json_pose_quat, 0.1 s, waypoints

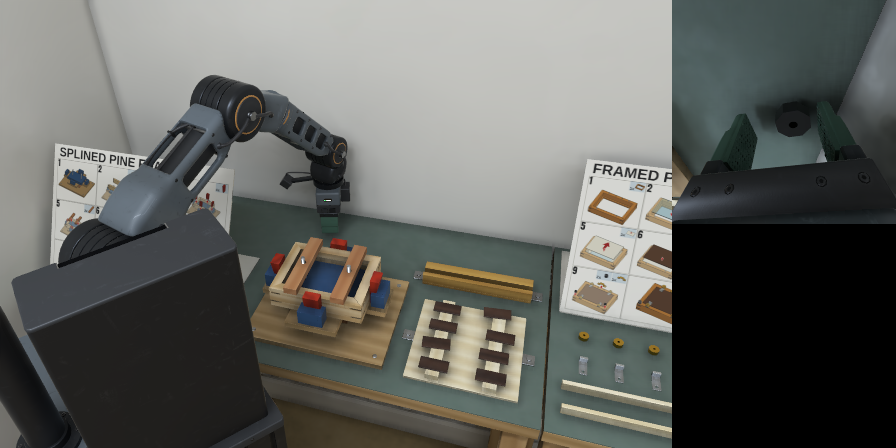R 277 -505 27, 0 0 -100, 83 -56 0, 66. Base. Camera -705 49 882, 68 -40 -61, -53 -85 -4
{"arm": {"position": [0.277, -0.505, 0.027], "rotation": [0.002, 0.884, 0.467, -0.001], "gripper": 0.066}, "base": [0.000, 0.000, 0.000]}

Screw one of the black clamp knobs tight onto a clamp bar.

{"arm": {"position": [0.277, -0.503, 0.017], "gripper": 0.019}, "base": [0.000, 0.000, -0.001]}
